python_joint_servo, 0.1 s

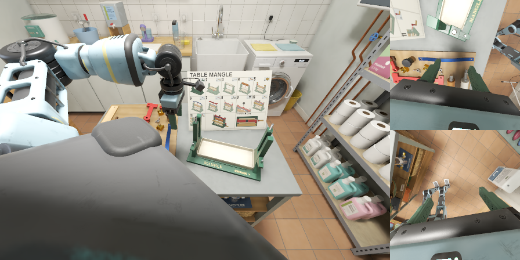R joints 14 116 21 131 121 -85 46, 307 -344 328, -1 0 -100, 0 -100 0, 110. L joints 142 79 -122 123 -84 88 -13, 366 389 215, 0 -1 -100, -82 -57 0, 66. Torso joints 473. Base. Head 45 46. Camera 125 57 575, 50 49 -72, 70 -71 0
right.servo_j([0.247, 2.024, 0.369, 2.290, 2.113, -1.489, 0.794])
right.gripper.move(0.110)
left.servo_j([2.475, 1.386, -2.127, 2.154, -1.462, 1.536, -0.221])
left.gripper.move(0.066)
torso.move(0.473)
base.move(0.000, 0.000, 0.000)
head.move(0.777, 0.800)

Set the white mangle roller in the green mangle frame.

right.servo_j([0.247, 2.025, 0.369, 2.290, 2.113, -1.489, 0.795])
left.servo_j([2.491, 1.595, -2.101, 2.261, -1.525, 1.638, -0.252])
head.move(0.775, 0.800)
